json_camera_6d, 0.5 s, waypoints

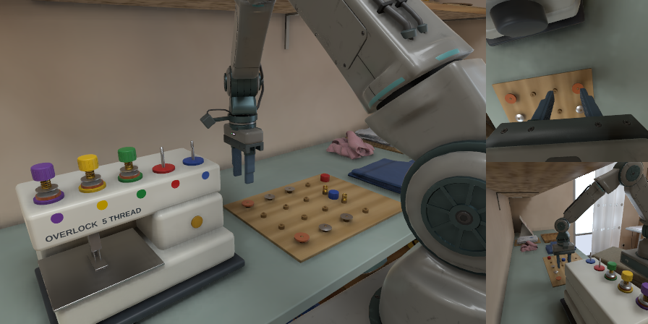R 0 31 807, 1 94 33, -50 -28 82, 47. Base. Camera 418, -2 -94 -34
{"arm": {"position": [0.000, 0.031, 0.807], "rotation": [-0.864, 0.176, -0.472, -0.503, -0.283, 0.817], "gripper": 0.047}, "base": [0.000, 0.000, 0.000]}

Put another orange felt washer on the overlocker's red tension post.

{"arm": {"position": [0.012, 0.078, 0.864], "rotation": [-0.787, 0.213, -0.579, -0.617, -0.258, 0.744], "gripper": 0.047}, "base": [0.000, 0.000, 0.000]}
